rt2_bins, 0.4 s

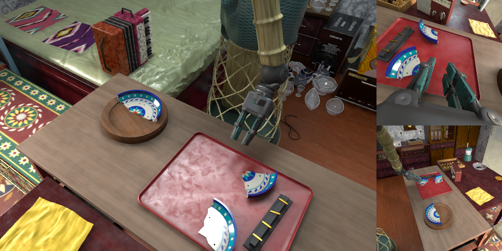R 769 -53 126, 68 -32 -66, -44 -90 -1, 28. Camera 1400 -120 829, -67 -12 -73, -18 98 1

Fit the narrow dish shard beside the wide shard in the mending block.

0 161 197 125 126 120 148 191
